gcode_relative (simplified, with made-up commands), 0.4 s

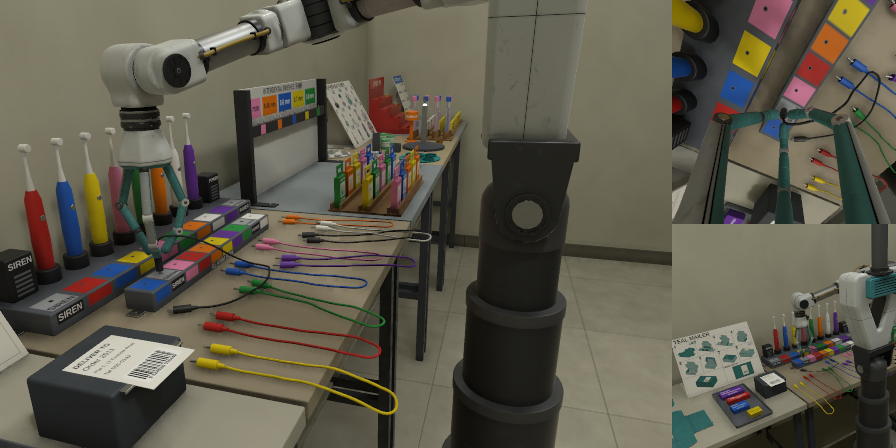R 575 -57 80, 0 0 -100, -100 1 0, 14, tips 0 -15 199, 11 6 198, -11 6 198. Base. Camera 45 644 391, 28 -91 -31, -96 -29 -1

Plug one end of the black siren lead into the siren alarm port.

G91 G1 X-0.5 Y0.5 Z-0.2 A0.0 B0.0 C0.0 S2.7
M100 (thumb) 0.0 7.0 0.1
M100 (index) -6.5 -3.6 0.5
M100 (middle) 5.0 -2.7 0.5
